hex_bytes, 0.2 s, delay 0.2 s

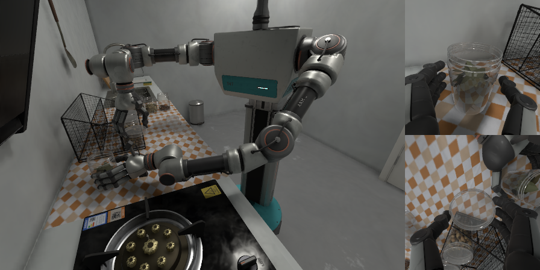R -280 304 663, -1 100 -1, -66 -1 -75, 81, tips 0 -49 145, 23 45 147, 0 49 147, -23 41 147. L -352 399 532, -99 16 -1, -1 0 100, 103, tips 0 61 145, 23 -59 147, 0 -59 147, -23 -60 147. Base. Camera 463, -2 46 89, 100 4 0

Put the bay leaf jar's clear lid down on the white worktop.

83266A9728008008007AA80080080080080080080080080080080080081F803637800800800235800800800800800800800800800800800800800800800
